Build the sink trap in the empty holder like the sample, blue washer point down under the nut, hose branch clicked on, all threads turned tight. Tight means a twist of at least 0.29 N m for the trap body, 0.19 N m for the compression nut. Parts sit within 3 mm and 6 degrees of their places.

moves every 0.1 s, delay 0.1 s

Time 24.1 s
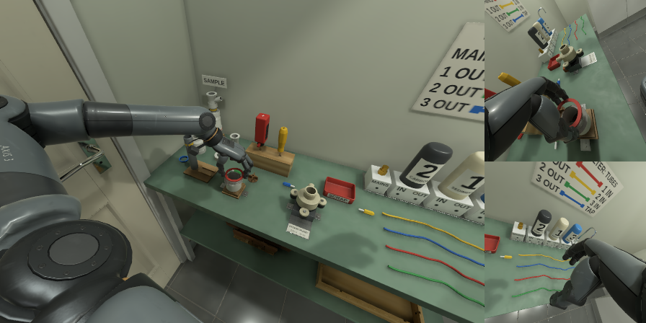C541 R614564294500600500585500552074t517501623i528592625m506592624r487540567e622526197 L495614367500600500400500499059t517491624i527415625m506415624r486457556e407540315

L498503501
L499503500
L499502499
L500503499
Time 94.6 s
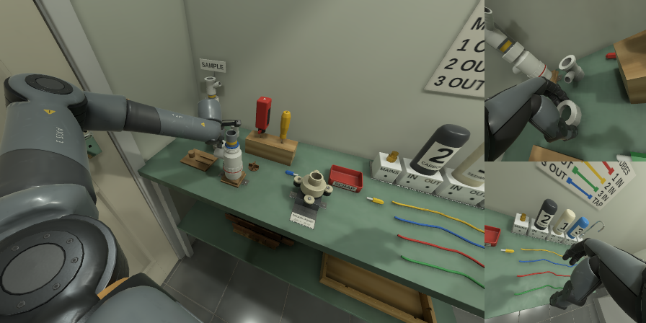C541 R614563294500600500585500552074t517501623i528592625m506592624r487540567e622526197 L479616413500600500509500400048t517486623i527421625m506421625r487460564e421537326

L500476500500497500500
L500466500500495500500r500500497
L500456500500493500500
L500449500500491501500
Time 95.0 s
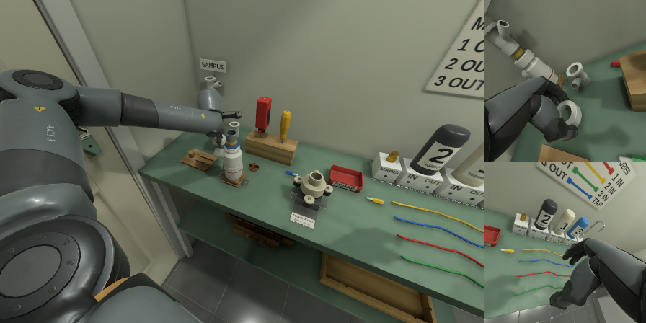C541 R614563294500600500585500552074t517501623i528592625m506592624r487540567e622526197 L478605413500600501515500401048t517486624i526421625m506422625r487460560e420533324

L501445499500490501500r500499498
L502446497500490500500e505484498
L503452493500489500500
L505459487500488500500r500499498
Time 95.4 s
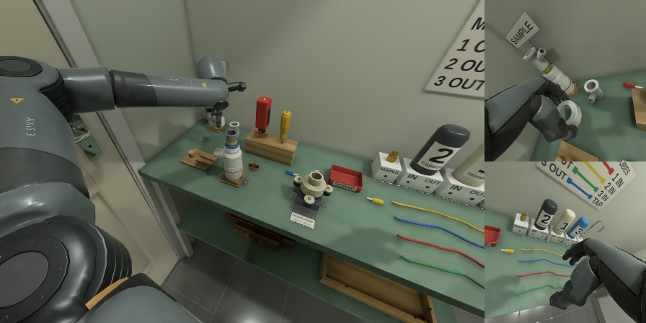C541 R614563294500600500585500552074t517501623i528592625m506592624r487540567e622526197 L479582412500600501529501404048t517486624i526421625m506422625r487459558e421527323

L508469479500486501500
L511475471500483501500
L514481462500480500500
L516489453499476500500
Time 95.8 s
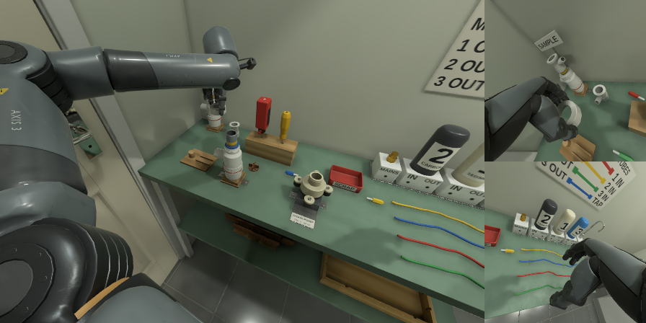C541 R614563294500600500585500552074t517501623i528592625m506592624r487540567e622526197 L483569402500600501550501413048t517486624i526421625m506422625r487458557e423524322

L518494448499474501500e514489503
L519496448500473501500e517488504
L517498451500475501500e517489504
L515499458499478500500e517487502
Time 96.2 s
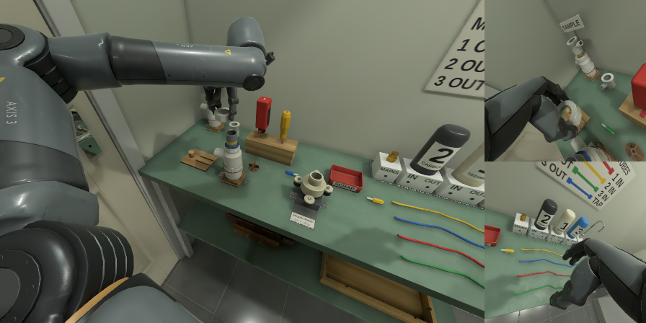C541 R614563294500600500585500552074t517501623i528592625m506592624r487540567e622526197 L490566381500600501578501438048t517486624i526422625m506422625r487458556e429519324

L511499468499483500500e516484499
L508499477499488500500e513484497
L505500486499493500500e508488497
L502501494
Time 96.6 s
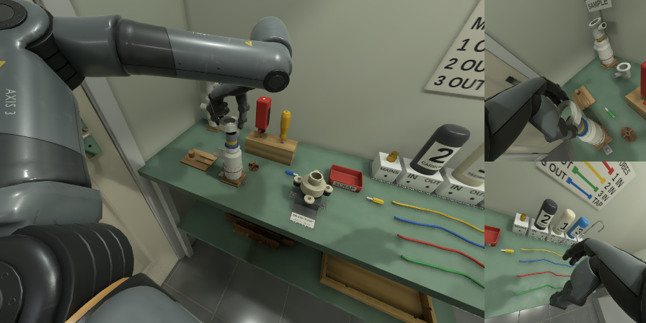C541 R614563294500600500585500552074t517501623i528592625m506592624r487540567e622526197 L495566368500600501590500457048t517486624i526422625m506422625r487458556e434513323

L500501499500499500500
hold
hold
L500501500499500501500
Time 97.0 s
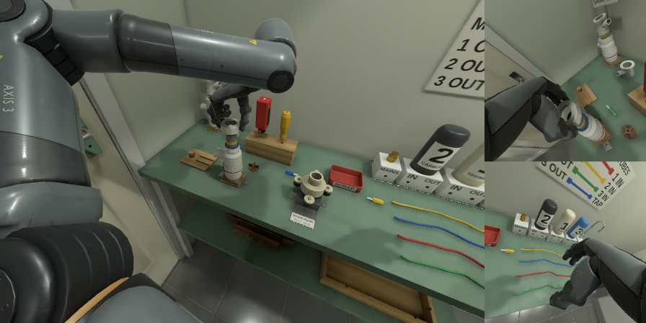C541 R614563294500600500585500552074t517501623i528592625m506592624r487540567e622526197 L495566367500600500591500458048t517486624i526422625m506422625r487458556e434513323

L501502500e503496499
L501503500e504494498
L500503500500500501500e503495498
L499503500e502496498
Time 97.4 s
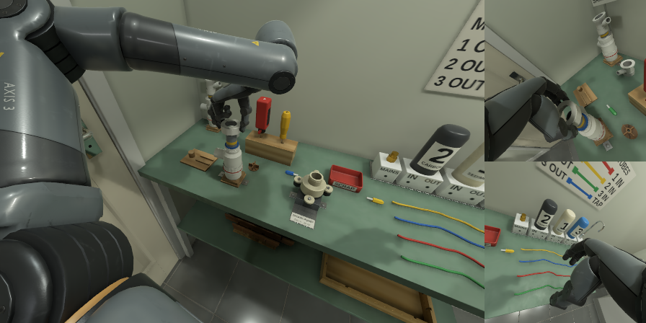C541 R614563294500600500585500552074t517501623i528592625m506592624r487540567e622526197 L495567367499600500591501458048t517486624i526422625m506422625r487458556e436511322

L500502500e502496498
L500503500e502495498
L500504500e502495498
L500505499e502496498
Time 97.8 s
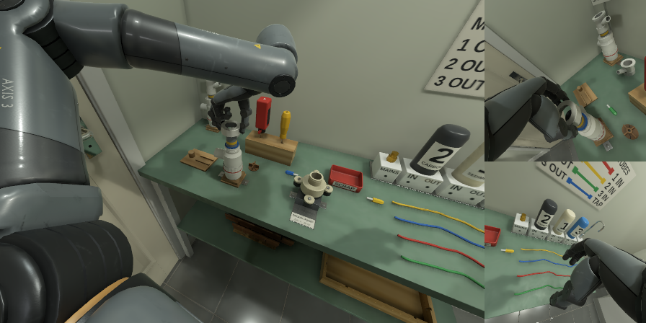C541 R614563294500600500585500552074t517501623i528592625m506592624r487540567e622526197 L495569367498600500591501458048t517486624i526422625m506422625r487458556e437509322

L500505499e502496498
L500506500e502497498
L499508500e502497499
L499511500e502500500
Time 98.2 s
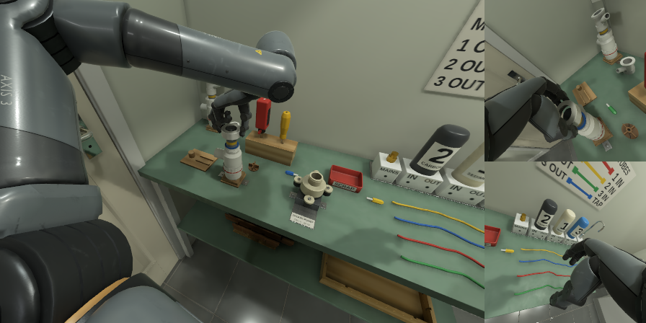C541 R614563294500600500585500552074t517501623i528592625m506592624r487540567e622526197 L495571367498600500591501458048t517486624i526422625m506422625r487458556e437508321

L500514500e502502502
L500516500
L500515500
L500512500
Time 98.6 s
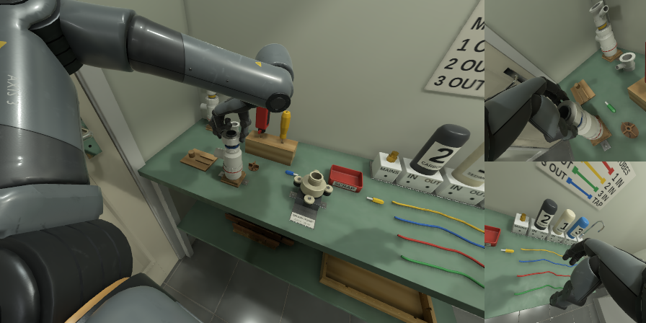C541 R614563294500600500585500552074t517501623i528592625m506592624r487540567e622526197 L495577367498600499591501458048t517486624i526422625m506422625r487458556e438509322

L500508500
L501506500
L500505500
hold
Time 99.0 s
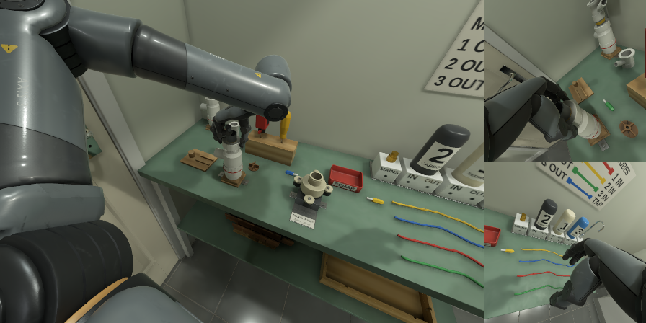C541 R614563294500600500585500552074t517501623i528592625m506592624r487540567e622526197 L495581367498600500591501458048t517486624i526422625m506422625r487458556e439510323

hold
hold
hold
L500500500500506500500t503475496i499513498m500512497r500499500
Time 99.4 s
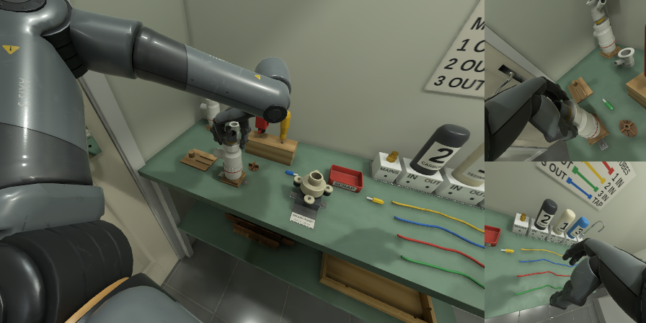C541 R614563294500600500585500552074t517501623i528592625m506592624r487540567e622526197 L495581367499600499591501458048t517486624i526422625m506422625r487458556e439510323

L500500500500513500500t504464491i499518496m500518494
L500500500500524500500t504463490i499519496
L500501500500534500500t503462489i498520496m500519494
L500501499500545500500e461512485
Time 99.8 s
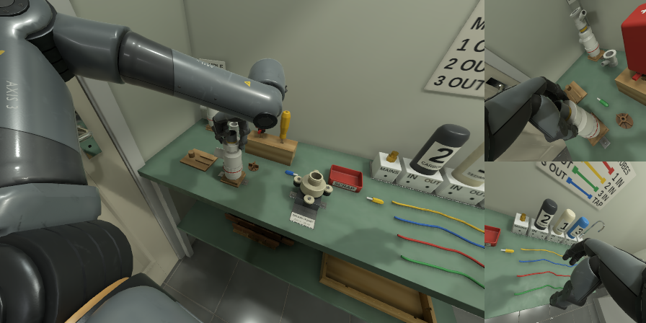C541 R614563294500600500585500552074t517501623i528592625m506592624r487540567e622526197 L495581367499600500572501431047t518486624i526422625m506422625r486457556e430512321

L500501499499554500500
L501501499499558500500
L500501499500559500500
L500502498500558499500
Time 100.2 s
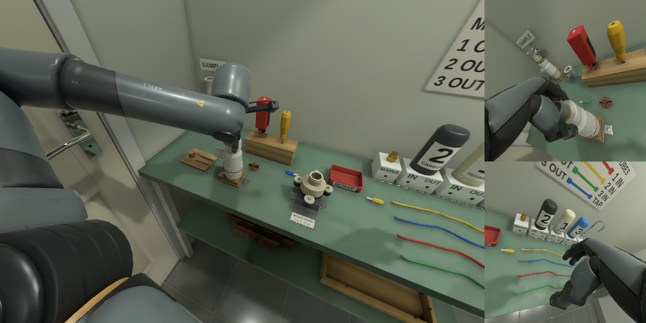C541 R615563294500600500585500552074t517501623i528592625m506592624r487540567e622526197 L496581367498600501499501400047t518486624i526422625m506422625r486457556e411523310

L500502498499557499500
L500502499499552500500
L500502500499547499500
L500502500499545499500
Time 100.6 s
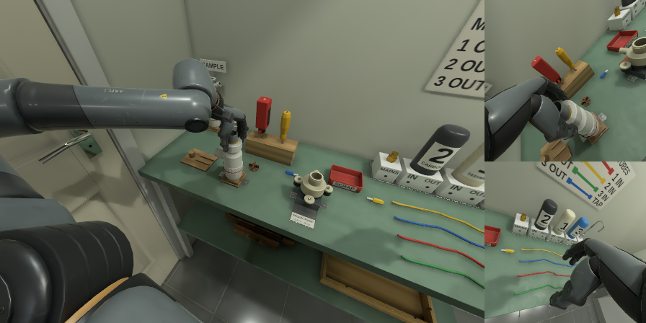C541 R615563294500600500585500552074t517501623i528592625m506592624r487540567e622526197 L496581367499600502429501429047t518486624i526422625m506422625r486457556e401530302

L499502500499545500500
L499502500498544500500
L499502500498545500500
L500502499498547500500
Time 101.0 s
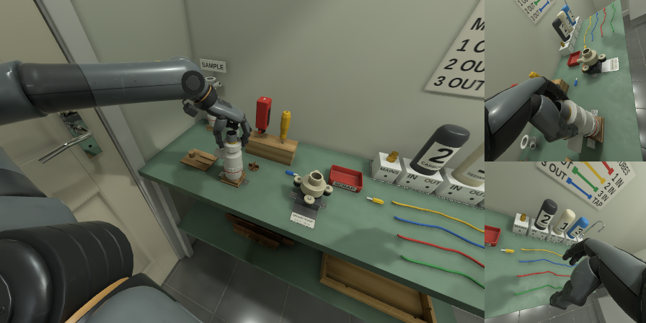C541 R614563294500600500585500552074t517501623i528592625m506592624r487540567e622526197 L495581367500600503401501488047t517486624i526422625m506422625r486457556e405526306

L500502499498549500500
L500502499498554500500
L500502499498558501500e546490535
L500501500498559501500
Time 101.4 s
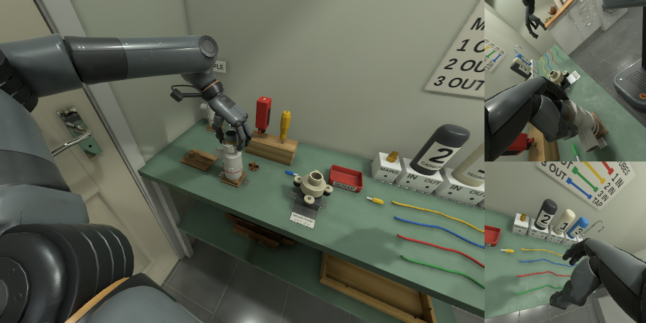C541 R614563294500600500585500552074t517501623i528592625m506592624r487540567e622526197 L495581367502600502421500561047t517486624i526422625m506422625r486457556e420521319

L500501500498559501500
L500501500498559501500e546501524
L500501500499559501500
L501501500499560501500e538498512
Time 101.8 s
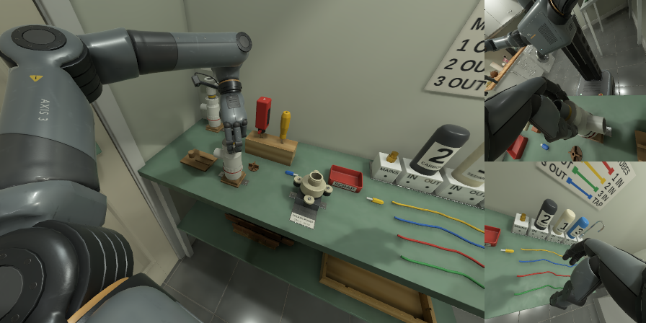C541 R614563294500600500585500552074t517501623i528592625m506592624r487540567e622526197 L494582367502600500496500600047t517486624i526422625m506422625r486457556e438522329

L501501500499556501500
L501501500499547502500e519497503
L500500500499537502500
L500500499499525501500e507496500
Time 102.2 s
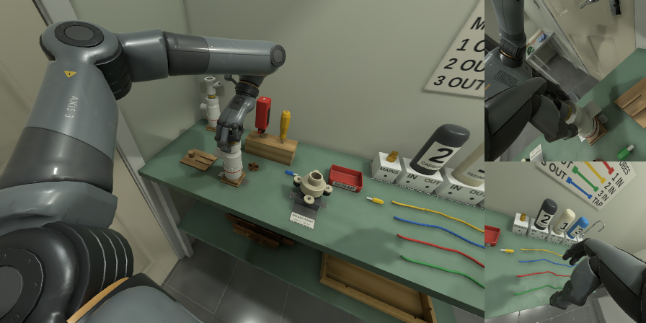C541 R614563294500600500585500552074t517501623i528592625m506592624r487540567e622526197 L495582367501600499561500579047t517486624i526422625m506422625r486457556e446520331

L500500499499515501500
L500500499500507501500
hold
hold
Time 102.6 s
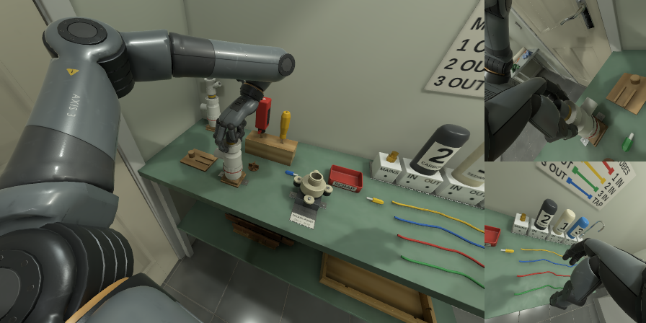C541 R614563294500600500585500552074t517501623i528592625m506592624r487540567e622526197 L495582367500600499572500570047t517486624i526422625m506422625r486457556e447520331

Lt501474495i499513498m500513497
Lt500494500i500503500m500503500
L499500500499498500500t500501500i500499500m500499500
L500500500500495500500t500501500i500499500m500499500
L500501500500486501500t500501500i500498500m500498500e502498499
L500501499500475501500t500501500i500498500m500498500
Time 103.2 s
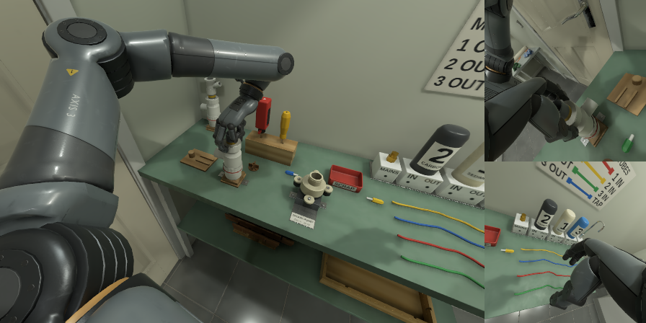C541 R614563294500600500585500552074t517501623i528592625m506592624r487540567e622526197 L495582367500600499567500574052t517489624i527420625m506420625r486457556e447520331

L500500499501460500500t500506500i501493500m500493500r500501502
L500500499501448500500t500507500i501493500m500493500r500502506e484499496
L499499499501443500500t500504500i500495500m500496500r500503507
L500499499501442500500t500500499i500499500r500502506e468497488
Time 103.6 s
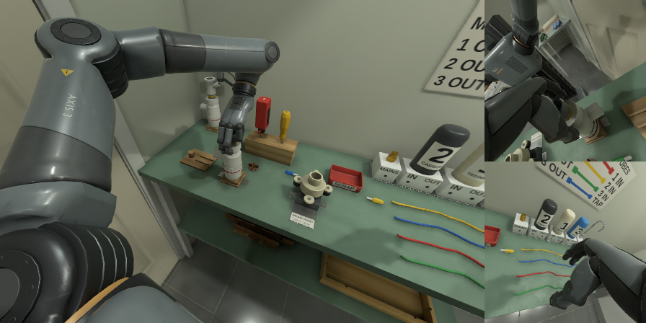C541 R614563294500600500585500552074t517501623i528592625m506592624r487540567e622526197 L495582366500600500511500599064t517494624i527413625m506414625r487459560e441519329

L500500499501441500500t500498500i500501500r500500505
L501499499501441500500e457497477
L500499500501441499500
L500499500501441499500r500500501
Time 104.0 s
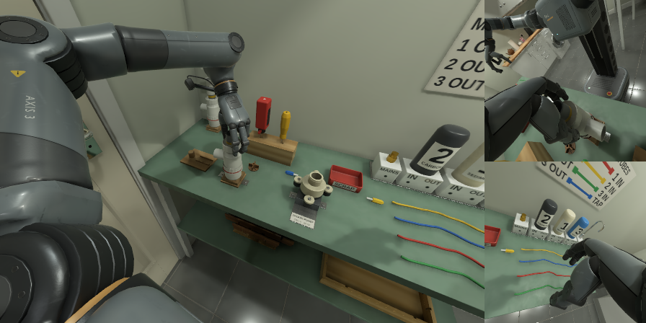C541 R614563294500600500585500552074t517501623i528592625m506592624r487540567e622526197 L495582366499600500431499572063t517493624i527414625m506414625r487459566e424519320

L500500499501443499500
L500500500501445500500
L501500500501449500500
L502500500502453499500
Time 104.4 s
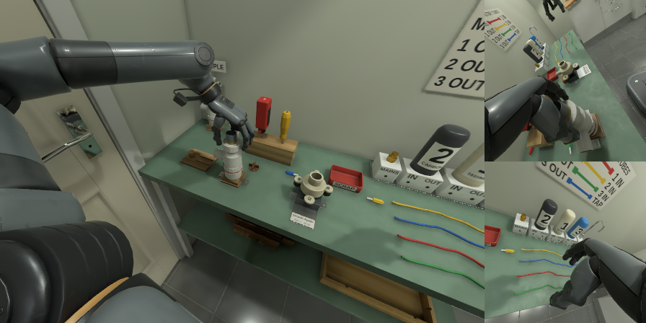C541 R615563294500600500585500552074t517501623i528592625m506592624r487540567e622526197 L495582367498600499400498499062t517493624i527414625m506414625r487460567e407524308

L502499500502455499500
L501499499502456499500
L501499499502456500500
L501499500501454500500
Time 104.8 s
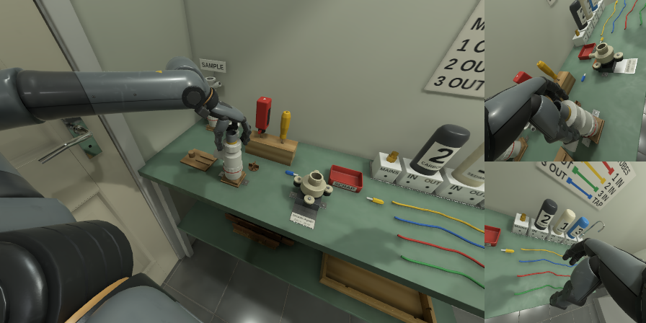C541 R615563294500600500585500552074t517501623i528592625m506592624r487540567e622526197 L495582367499600499423499437062t517493624i527414625m506414625r487460567e402529302

L501499501501451500500
L501500501501447500500
L501500500502445500500e531478526
L500499500502443501500
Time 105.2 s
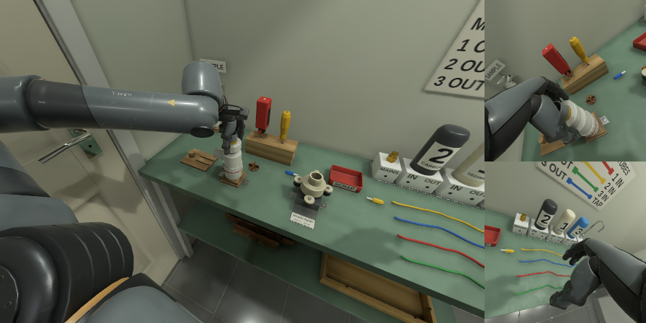C541 R614563294500600500585500552074t517501623i528592625m506592624r487540567e622526197 L496582367500600499486499401062t517493624i527414625m506414625r487460567e409524310

L499498501501441501500e549469529
L499500500500445501500
L499500500501454501500
L500500499500465501500e534486511
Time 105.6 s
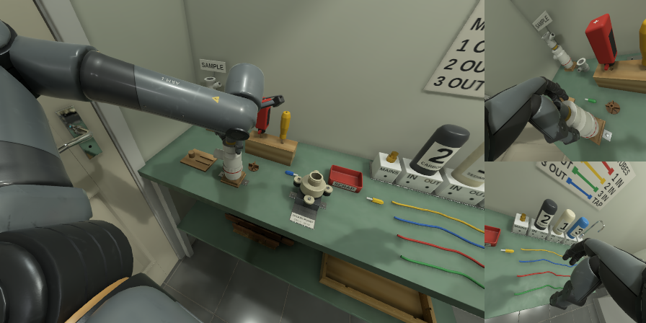C541 R614563294500600500585500552074t517501623i528592625m506592624r487540567e622526197 L495582367501600500562500422062t517493624i527414625m506414625r487460567e427514320

L499499499500477501500
L499499499500486501500
L500500500e507495501
hold
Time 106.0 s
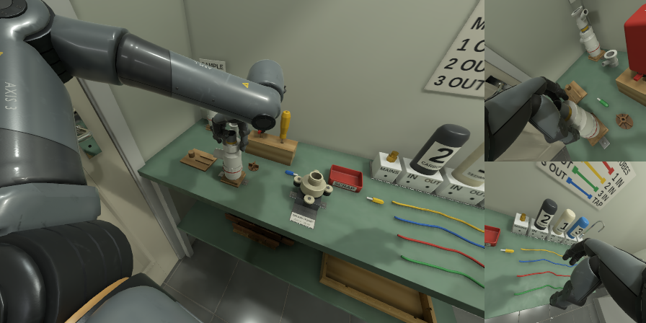C541 R614563294500600500585500552074t517501623i528592625m506592624r487540567e622526197 L495582367500600501583501445062t517493624i527414625m506414625r487460567e434511322

hold
L500500499500500500500
hold
hold
Lt500496500i500503500m500505500
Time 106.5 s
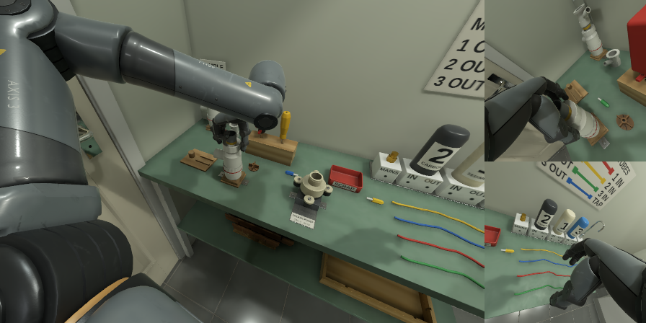C541 R614563294500600500585500552074t517501623i528592625m506592624r487540567e622526197 L495582367500600500583500445062t517493624i527414625m506414625r487460567e435511322

Li500504500
Lt500496500i500504500m500505500
Lt500496500i500504500m500506500
L499500500500501500500t500496500i500504500m500506500
